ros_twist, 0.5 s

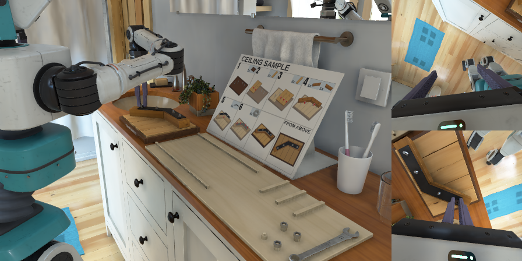R 536 -66 77, 0 0 -100, -41 91 0, 13. L 291 300 222, 0 -1 -100, 0 -100 1, 128. Base. Camera -497 -796 439, 84 41 -36, 43 -90 -1

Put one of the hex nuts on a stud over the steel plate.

right_twist: {linear: {x: 0.000, y: 0.000, z: -0.001}, angular: {x: 0.00, y: -0.01, z: -1.00}}
right_gripper: {position: 0.010}
left_twist: {linear: {x: 0.000, y: 0.000, z: 0.000}, angular: {x: 0.00, y: 0.00, z: 0.00}}
left_gripper: {position: 0.128}
cmd_vel: {linear: {x: 0.000, y: 0.000}, angular: {z: 0.000}}
